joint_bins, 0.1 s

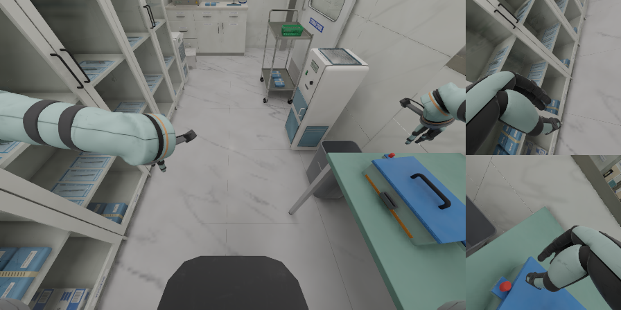R joints 94 78 -117 55 -115 71 -111, 531 -657 169, -1 0 -100, 10 -100 0, 13, tips 13 22 105, 13 57 105, 6 37 62. L joints 95 65 -79 139 129 -142 -163, 386 204 227, 0 0 -100, -64 -76 0, 24, tips 12 -21 105, 18 -57 105, 4 -57 105. Torso joints 241. Base. Head 0 44. Camera 141 -1 580, 62 0 -78, 0 -100 0

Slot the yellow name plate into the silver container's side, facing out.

128 130 128 130 128 127 128 39 128 128 128 128 128 128 128 128 128 130 127 127 129 130 128 130 73 128 128 128 128 128 128 128 128 128 128 125 126 126 128 128
